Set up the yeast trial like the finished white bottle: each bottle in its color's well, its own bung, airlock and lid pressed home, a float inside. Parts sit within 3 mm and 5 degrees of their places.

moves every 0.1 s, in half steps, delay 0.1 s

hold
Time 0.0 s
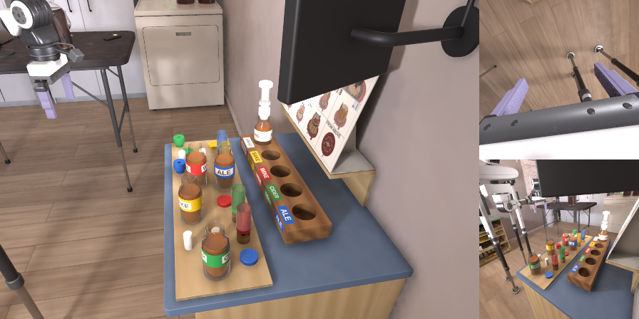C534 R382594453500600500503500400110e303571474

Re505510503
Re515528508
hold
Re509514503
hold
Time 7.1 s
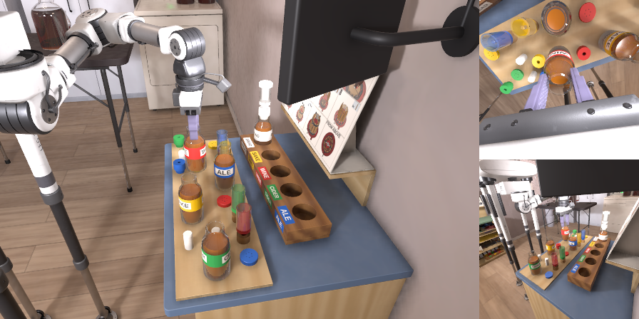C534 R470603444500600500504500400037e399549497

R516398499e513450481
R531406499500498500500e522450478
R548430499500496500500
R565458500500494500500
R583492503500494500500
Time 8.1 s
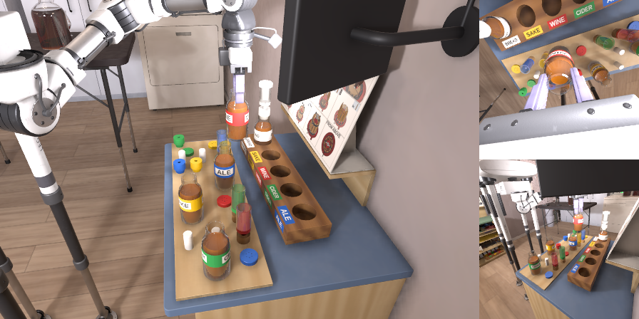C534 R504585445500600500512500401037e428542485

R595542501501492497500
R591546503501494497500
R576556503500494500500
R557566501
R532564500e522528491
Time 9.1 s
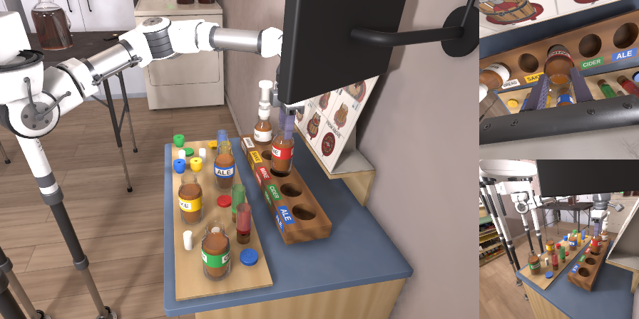C534 R530609445500600500520500402037e446554476

hold
hold
R499504504
R501510508
R501508508
R501506504
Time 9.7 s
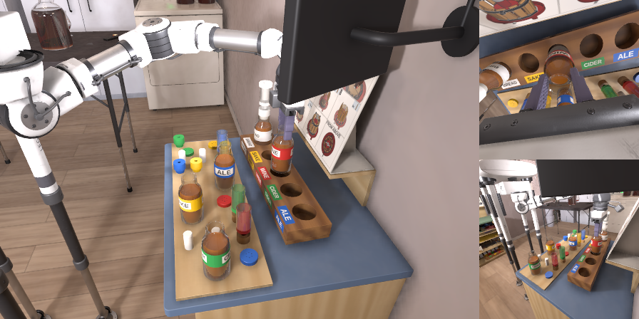C534 R530610447500600500520500402037e446555476

R500512500
R499520498
R500524500
R500526500
R500526500
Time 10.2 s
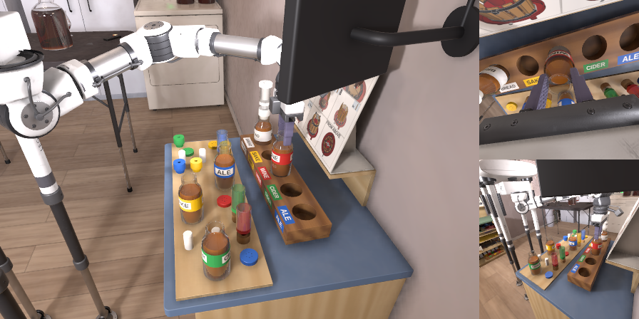C534 R530616447500600500520500402037e446557477

R500526500
R500520500
R498512501
hold
hold
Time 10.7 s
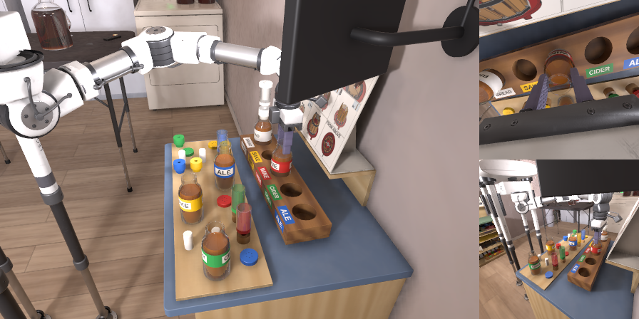C534 R530621447500600500519500402037e446560478

hold
R500498500500500500500
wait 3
R500502500500500500514
R500504500
hold
R500506500
hold
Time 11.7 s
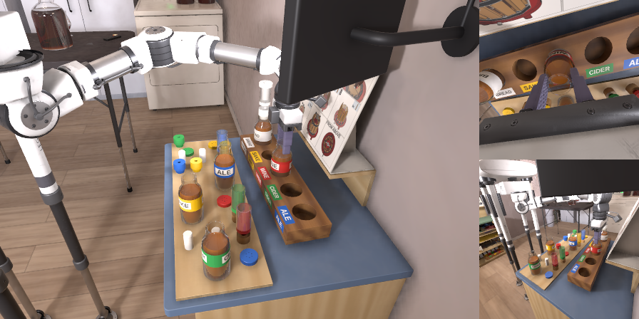C534 R530621447500600500520500402045e446560478

hold
hold
hold
R498472501
R495446497501500502504
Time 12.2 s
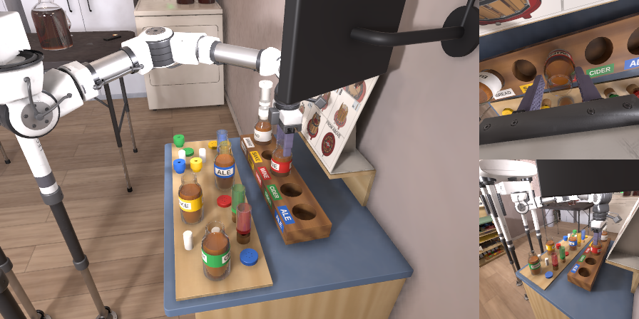C534 R530620447500600500520500402051e446559478

R480442483
R462454466
R444466450
R433478440500500500500
R427488435
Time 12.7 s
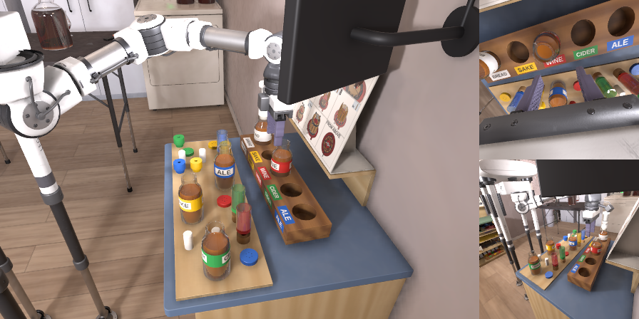C534 R519608436500600500520500402055e441551480

R427494435500500500500
R430496430
R434496424
R441496420
R448496416
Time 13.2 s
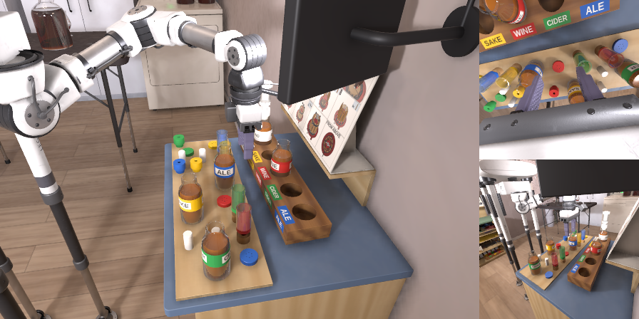C534 R500606417500600501520500402055e438547480

R455498411
R464496406
R472496404e549502457
R479496402e558518452
R484500402498498501500
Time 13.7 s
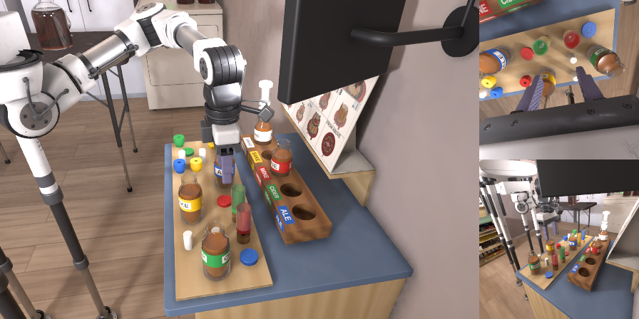C534 R491605391500600501520501402055e449546470

R488504401
R489510405
R489520413
R493530439
R495536466
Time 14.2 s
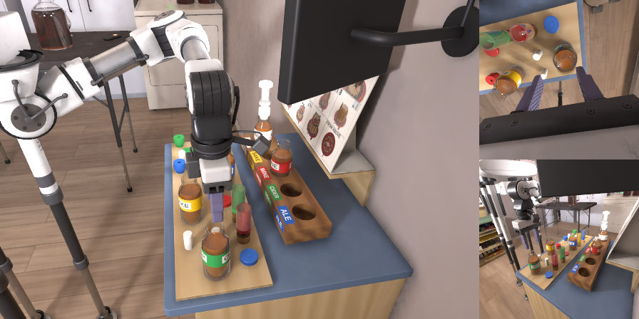C534 R488610368500600500521500402055e462547453

R498524486
hold
hold
hold
R506514505
R509530508
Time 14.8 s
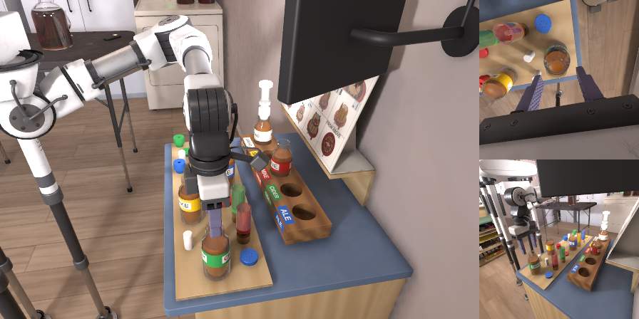C534 R488613366500600500521500402055e463548452

R506542506
R503546501
R500530500
R500510500
hold
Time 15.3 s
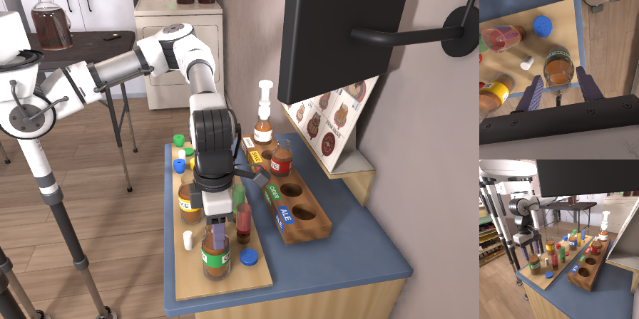C534 R489622367500600500520500402055e464553452

R500498500500500500477
hold
R500500500
hold
hold
hold
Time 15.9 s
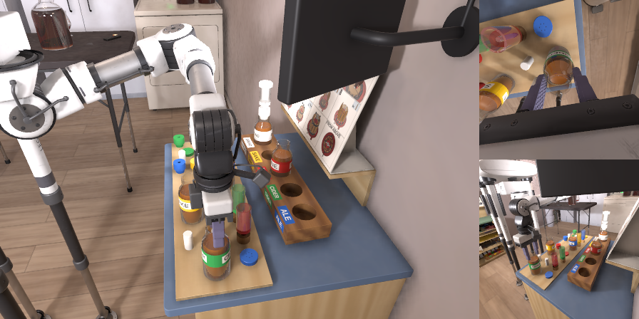C534 R489622367500600500521500402036e464553452

hold
hold
R500474500500500500495
R499444503
R497418511
R497404524500498500500
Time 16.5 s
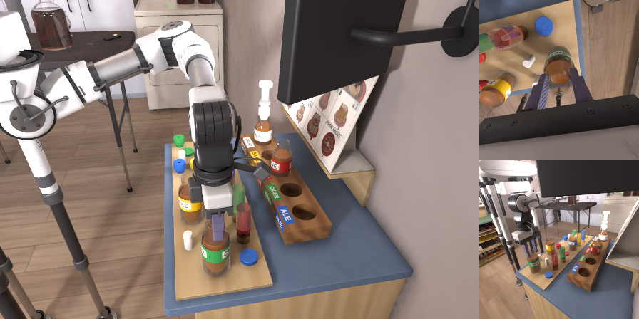C534 R489614368500600500521500402036e462548453

R495408544500496500500
R494420561500494500500
R491440578500494500500
R491460591500492500500
R492478599500492500500
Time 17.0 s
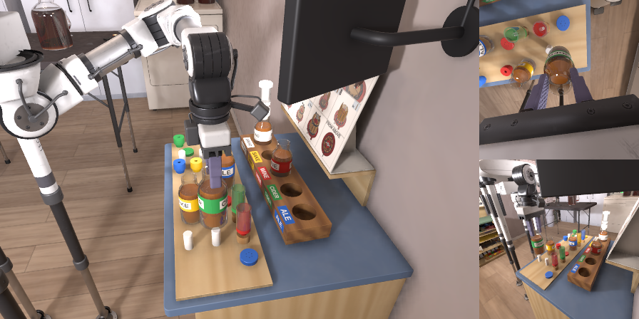C534 R487594384500600500525500403036e450541467

R495490602500490500500
R505496601502490499500
R521496598502490499500e446508547
R542496587500488500500e463506530
R562496577500488500500
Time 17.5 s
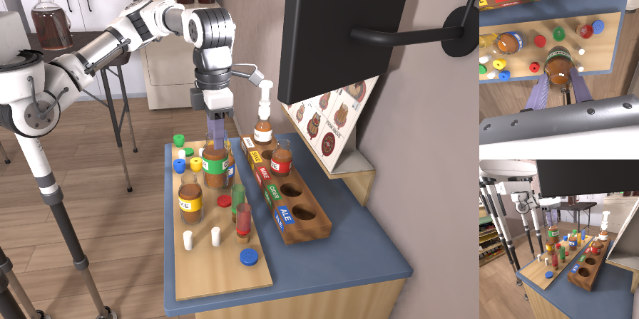C534 R488592408500600500533500406036e437544480

R581496556500488500500
R593496536500490500500
R599498521500490500500
R600502512502492499500
R600512506501492497500
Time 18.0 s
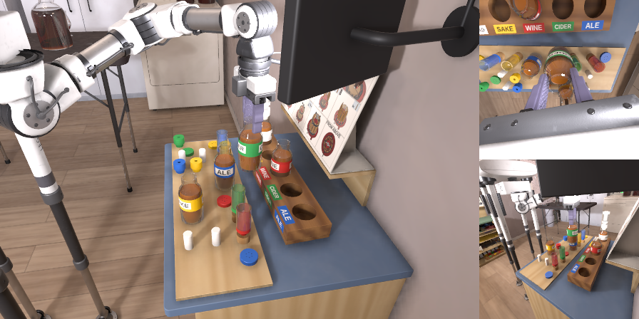C534 R513592423499600500544500410036e444547475

R598526505499492498500
R583546505499492498500
R566562502
R540564500500498500500
R518554496500498500500
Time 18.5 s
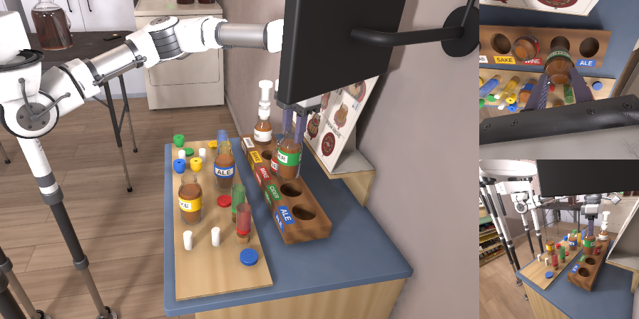C534 R534603425500600500549500413036e456554466

R505530496
R501508497
hold
hold
R500502500
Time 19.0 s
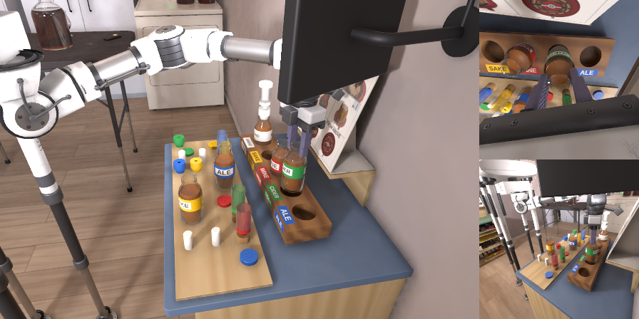C534 R536609425500600500549500413036e456557466

R499508503
R499516503
R500520500
R500524500
R500526500
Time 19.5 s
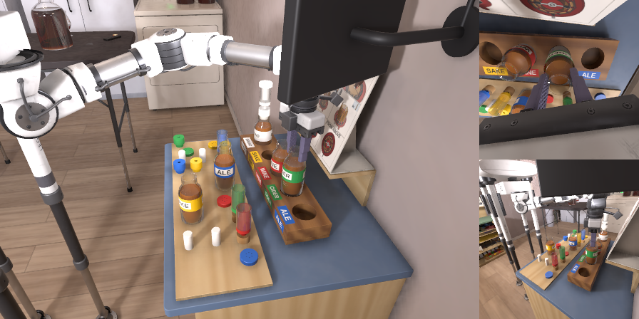C534 R536614425500600500549500413036e457559467

R500526500
R500526500
R500520500
R500512500
hold
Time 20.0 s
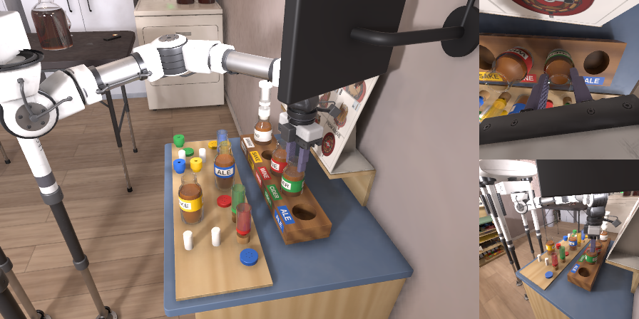C534 R536621425500600500549500413036e457562467

hold
R500498500
hold
hold
hold
R500500500500500500515
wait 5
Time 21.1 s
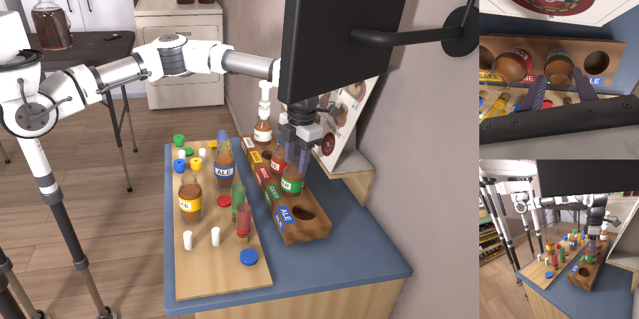C534 R536621425500600500549500413051e457562467

hold
hold
R497476499
R493452498500498500504
R473448494500488500500
R452460488500476500500
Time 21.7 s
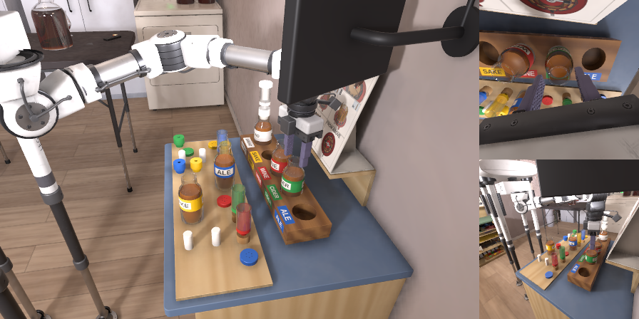C534 R533613425500600500553500415051e455558468

R438470482500470500500
R431480480500466500500
R426486479500466500500
R426490479499466503500
R427492481499464503500
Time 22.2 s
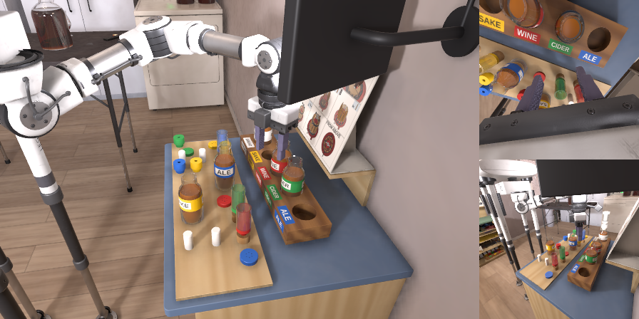C534 R516608420501600501574500433055e447553475

R427494481500464500500
R426494479500466500500
R426496479498466501500
R428498479498464501500
R428500479499464503500
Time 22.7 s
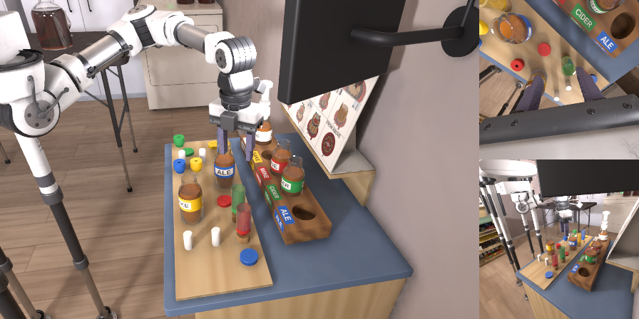C534 R494606414501600500593499464055e436546482

R427502481501466502500
R426506479500466500500e477498514
R429510481500464500500e483518518
R433518481498466501500
R450528487498476501500
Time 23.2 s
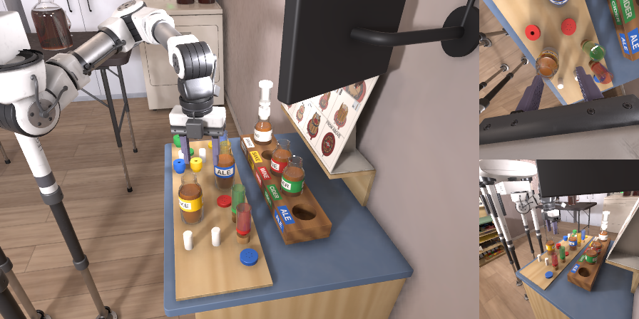C534 R475608408501600500600499496055e430546485

R468532491501484502500
R484522495
hold
hold
hold
R504514505
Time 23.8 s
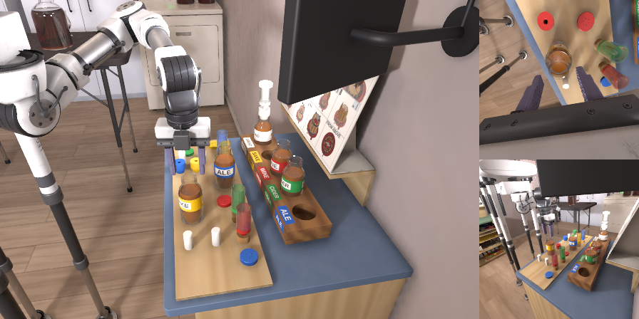C534 R470613407500600500600500503055e429546486

R505530509
R502542506
R501546502
R500530500
hold
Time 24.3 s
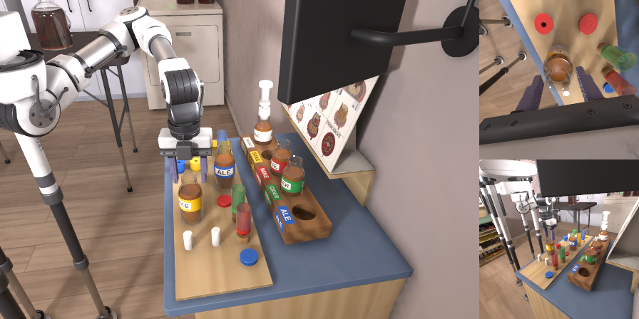C534 R471622408500600500600500503055e431550486

hold
R500500500500500500477
hold
hold
hold
hold
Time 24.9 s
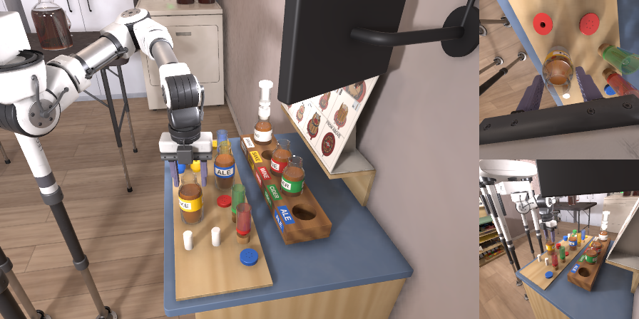C534 R471622408500600500600500503046e431550486

hold
hold
hold
R502502499499500498494
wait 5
R503476501
